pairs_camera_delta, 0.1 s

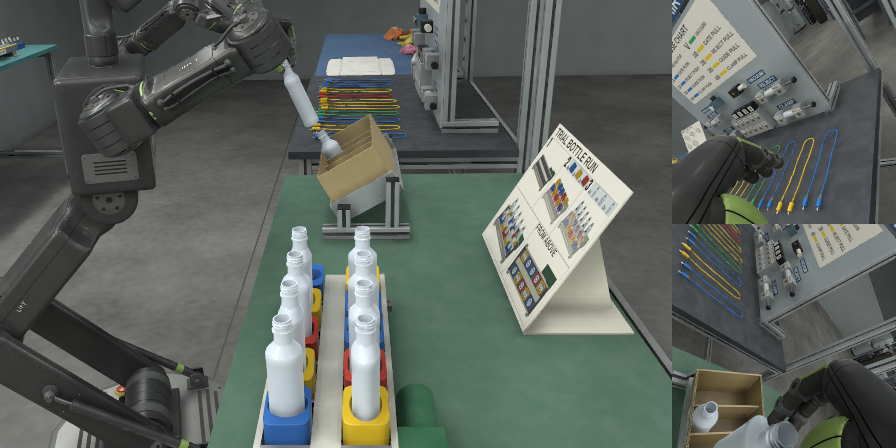R -119 -365 1579, 41 84 35, 48 -53 70, 15, tips 15 32 124, 24 63 125, 6 62 125, -10 43 56, -22 42 51. L -236 -461 1906, 28 80 53, -79 51 -35, 96, tips 15 12 123, 21 -106 124, 4 -106 125, -13 -107 122, -28 -104 102. Base. Camera 654, -2 -92 -39

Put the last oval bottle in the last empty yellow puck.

R: position x=+16 y=+28 z=-45 rotation rx=-0.4 ry=-1.1 rz=+2.7 grip=-15 thumb thumb_x=+2 thumb_y=+22 thumb_z=-8 index index_x=-2 index_y=-12 index_z=-4 middle middle_x=+0 middle_y=-10 middle_z=-4 ring ring_x=+0 ring_y=+0 ring_z=+0 little little_x=+1 little_y=-1 little_z=+1 | L: position x=+0 y=+0 z=+0
